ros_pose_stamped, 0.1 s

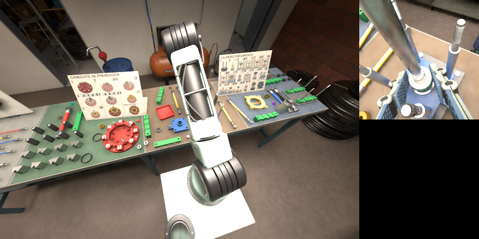R 424 -211 97, -48 -46 -75, -70 72 0, 39. Base. Camera -10 116 702, 56 -15 -82, -26 -97 0
pose: {position: {x: 0.4239, y: -0.2111, z: 0.0968}, orientation: {x: 0.353, y: -0.865, z: 0.132, w: 0.331}}
gripper: {position: 0.0390}
base: {forward: 0.0000, left: 0.0000, turn_left: 0.000}

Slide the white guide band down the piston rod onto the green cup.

gripper: {position: 0.0492}
base: {forward: 0.0000, left: 0.0001, turn_left: 0.000}
